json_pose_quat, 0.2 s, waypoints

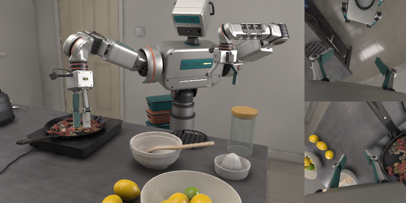R 593 -731 1015, 30 -5 -95, -92 -26 -28, 68. L 419 -11 1048, 0 0 -100, 0 100 0, 144. Camera 1548 -882 1387, -87 38 -29, 40 92 2
{"right": {"position": [0.593, -0.731, 1.015], "rotation": [0.072, -0.783, 0.602, -0.137], "gripper": 0.068}, "left": {"position": [0.419, -0.011, 1.048], "rotation": [0.002, 0.000, -1.000, 0.001], "gripper": 0.144}}

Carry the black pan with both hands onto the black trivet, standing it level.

{"right": {"position": [0.565, -0.777, 1.013], "rotation": [0.025, -0.841, 0.521, -0.143]}}
